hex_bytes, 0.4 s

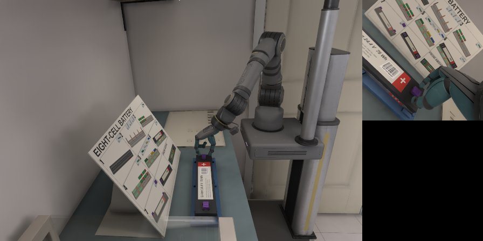R 59 469 744, -2 100 -1, -100 -2 8, 16, tips 13 19 104, 13 58 105, 6 37 61. Base. Camera 1389, -2 41 91, 100 6 0

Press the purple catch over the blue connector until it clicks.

7F676E7E5800800800D327FE80E8008008008007F37FE80D800800800
